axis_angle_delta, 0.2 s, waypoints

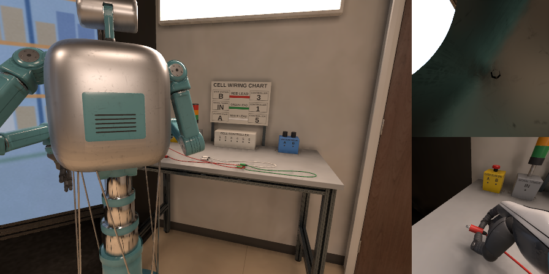R 416 -255 893, 31 50 -81, 80 -59 -6, 2, tips 18 34 106, 19 58 108, 6 45 63. L 94 195 843, -63 -8 -77, -78 6 63, 96, tips 15 12 123, 21 -106 124, 4 -106 125. Base. Camera -901 22 1228, 90 -40 -20, -40 -92 3

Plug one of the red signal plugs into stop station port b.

right position: 2.3 -1.3 1.2; rotation: 0.50 0.18 -0.85 12.9; gripper: 0.0; thumb: 0.1 0.8 -0.4; index: 0.1 -0.9 -0.5; middle: 0.0 0.0 0.0
left position: 0.0 0.0 0.0
